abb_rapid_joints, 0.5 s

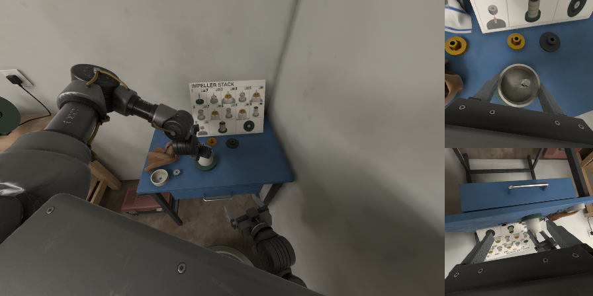R joints -24 0 -32 130 -5 -49 -13, 345 19 870, 67 57 -47, -65 76 0, 110. L joints 92 38 -121 121 -54 -46 -18, 524 246 887, 54 -2 -84, -5 -100 0, 76. Torso joints 765. Base. Head 18 50. Camera 123 23 1457, 61 20 -77, 31 -95 0
T_ROB_R: MoveAbsJ [-24.3,-0.4,-32.1,130.0,-5.0,-48.8,-12.6], vmax, fine, tool0;
T_ROB_R: g_MoveTo 110.0;
T_ROB_L: MoveAbsJ [91.7,37.6,-120.8,121.4,-53.7,-45.7,-17.7], vmax, fine, tool0;
T_ROB_L: g_MoveTo 76.4;
Set_torso [765.4];
Set_base [0.0,0.0,0.0];
Set_head [17.9,50.1];

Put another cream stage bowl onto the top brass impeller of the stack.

T_ROB_R: MoveAbsJ [-24.3,-0.5,-32.1,130.0,-4.9,-48.9,-12.6], vmax, fine, tool0;
T_ROB_L: MoveAbsJ [91.7,37.8,-120.7,121.4,-53.6,-45.7,-17.8], vmax, fine, tool0;
T_ROB_L: g_MoveTo 94.4;
Set_base [0.1,0.0,0.0];
